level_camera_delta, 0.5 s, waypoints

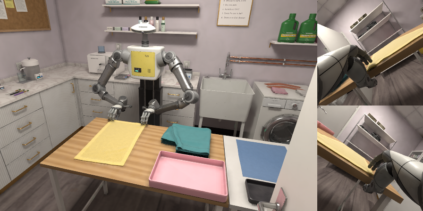R -344 727 1378, -17 74 -65, -19 -67 -72, 59, tips 13 13 134, 25 88 135, 7 88 135, -11 89 131. L -99 728 1323, -17 74 -65, 19 67 72, 59, tips 12 -13 134, 25 -89 135, 7 -89 135, -11 -89 131. Base. Camera 730, 1 40 92, 100 -2 0

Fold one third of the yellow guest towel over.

R499511499500500500501t500500500i500500500m500500500r500500500 L501511499t500500500i500501500m500501500r500500500 B500500500
